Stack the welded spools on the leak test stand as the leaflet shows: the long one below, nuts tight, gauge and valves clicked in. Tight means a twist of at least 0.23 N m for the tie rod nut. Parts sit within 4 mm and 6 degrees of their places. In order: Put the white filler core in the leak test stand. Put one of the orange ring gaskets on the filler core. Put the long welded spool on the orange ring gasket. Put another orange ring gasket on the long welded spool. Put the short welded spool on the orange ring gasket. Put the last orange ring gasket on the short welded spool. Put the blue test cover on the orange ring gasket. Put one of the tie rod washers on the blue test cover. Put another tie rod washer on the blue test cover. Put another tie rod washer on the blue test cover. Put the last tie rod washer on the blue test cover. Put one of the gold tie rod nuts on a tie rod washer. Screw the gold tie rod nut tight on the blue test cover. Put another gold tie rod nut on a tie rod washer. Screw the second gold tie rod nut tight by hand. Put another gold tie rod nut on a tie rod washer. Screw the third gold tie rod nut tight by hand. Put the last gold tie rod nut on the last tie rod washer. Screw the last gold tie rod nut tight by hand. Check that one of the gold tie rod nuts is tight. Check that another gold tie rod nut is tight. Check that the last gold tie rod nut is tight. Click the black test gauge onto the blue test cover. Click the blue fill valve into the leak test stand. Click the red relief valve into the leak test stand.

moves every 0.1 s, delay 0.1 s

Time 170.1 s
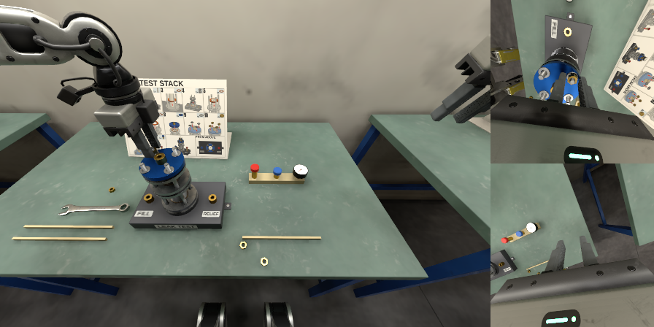C546 R597543321505597526598500481029e627522251 L444568324501600500505500600024e391504275 E500546

L500500500500500500489
hold
hold
hold
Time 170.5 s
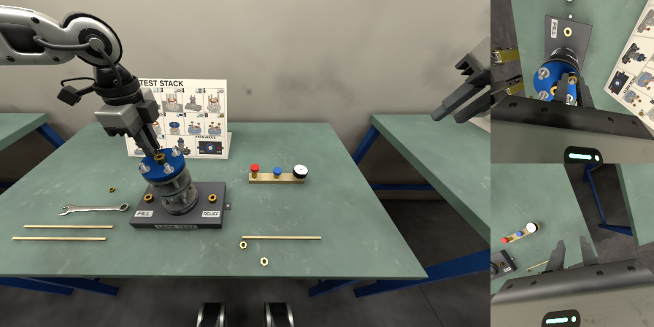C546 R597543321505597526598500481029e627522251 L444568324501600500505500600016e391504275 E500546

L500500500500504500500
L500500500500523500496
L500500500500542500500e499503501
L500500500500551500500
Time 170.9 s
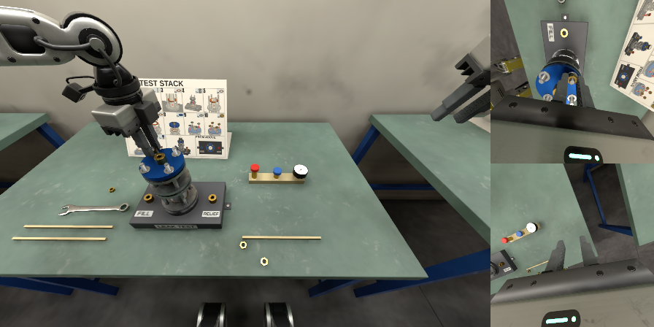C546 R597543321505597526598500481029e627522251 L444568324500600500538500592016e391505275 E500546

L500500500500552500500
L500500500500552500500
L500500500500553500500e499505501
L500500500500553500500
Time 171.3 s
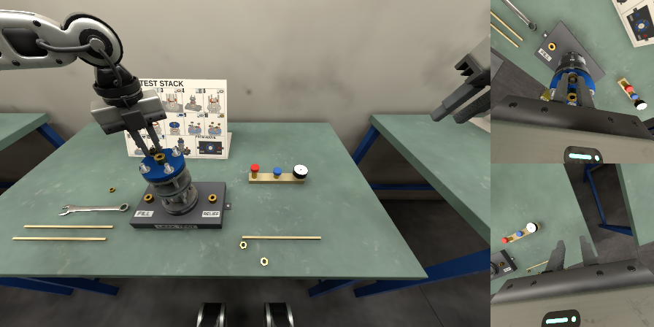C546 R597543321505597526598500481029e627522251 L444568323500600500589500546016e390507276 E500546

L500500500500553499500
L500500500500553499500e499503500
L500500500500552500500
L500500500500552500500
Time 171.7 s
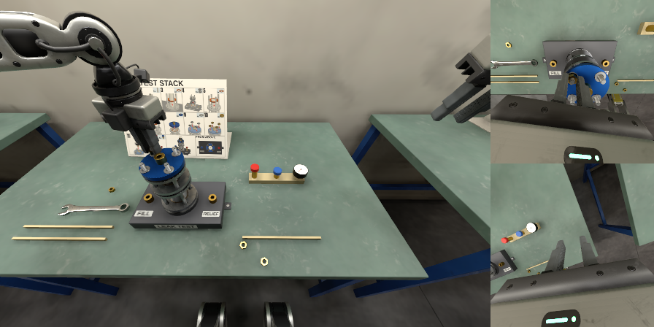C546 R597543321505597526598500481029e627522251 L444568323500600499595500467016e390509276 E500546

L501500500500553499500
L501500500500553499500e498504500
L501500500500552499500
L501500500500552499500
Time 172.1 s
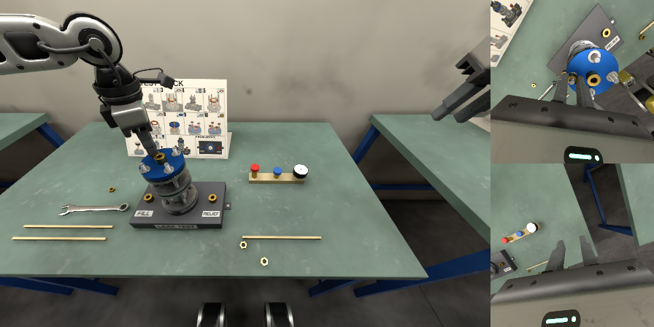C546 R597543321505597526598500481029e628522251 L444568324500600500533500406016e389511276 E500546

L501500500500553499500
L501500500500553499500e499502500
L501500500500553499500
L501500500500553500500
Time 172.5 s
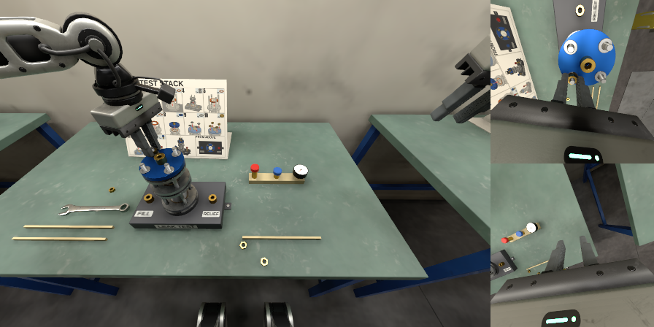C546 R597543321505597526598500481029e628522251 L444568324500600500464500407016e389513277 E500546

L501500499500552500500
L501500499500552499500e499504500
L501500499500553499500
L501500499500553500500
